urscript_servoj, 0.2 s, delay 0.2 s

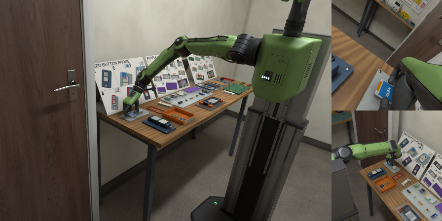R joints -54 83 62 31 79, 285 -641 11, 0 0 -100, 100 9 0, 21, tips 17 21 107, 17 71 108, 6 44 70, -10 40 61. Torso joints 711. Base. Camera 1046 276 584, -69 -60 -40, -68 72 10
servoj([-0.9354, 1.4573, 1.0833, 0.5413, 1.3834])
rq_move(200)
set_thumb([0.017, 0.021, 0.107])
set_index([0.017, 0.071, 0.108])
set_middle([0.006, 0.044, 0.070])
set_ring([-0.010, 0.040, 0.061])
set_torso([0.711])
set_base([0.000, 0.000, 0.0000])

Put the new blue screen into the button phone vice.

servoj([-0.9348, 1.4563, 1.0835, 0.5402, 1.3825])
rq_move(239)
set_thumb([0.017, 0.029, 0.105])
set_index([0.018, 0.062, 0.105])
set_middle([0.006, 0.044, 0.065])
set_ring([-0.010, 0.041, 0.059])
set_torso([0.713])
set_base([0.000, 0.000, 0.0002])
